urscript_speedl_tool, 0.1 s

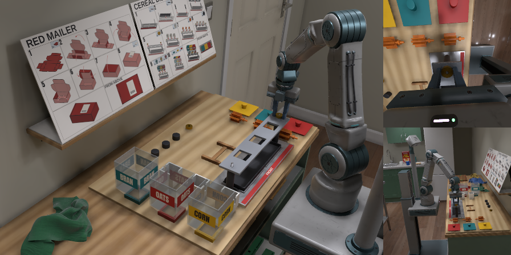R 370 811 1392, 0 100 0, 85 0 -52, 29. Base. Camera 967, 2 54 84, 100 -4 0

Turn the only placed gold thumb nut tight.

speedl(in_tool([0.000, 0.000, 0.000, 0.00, 0.00, 0.41]), a=5)
rq_move(210)
set_base([0.000, 0.000, 0.00])
